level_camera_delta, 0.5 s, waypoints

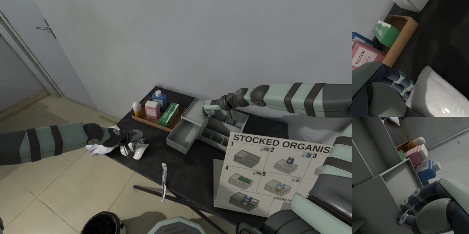R 151 470 457, -2 98 21, -90 -11 41, 0, tips 13 33 104, 20 44 104, 5 42 104, -8 36 47. L -179 573 358, -2 100 3, -52 1 -85, 41, tips 11 5 105, 18 -48 104, 3 -50 105, -11 -47 103. Base. Head -12 46. Camera 1330, 0 72 69, 100 0 0

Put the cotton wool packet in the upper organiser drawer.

R501505500499500499500t502528485i498493498m499483487r500500500 L507450496501505500475t502476502i499509497m500505498r500500500 E501500
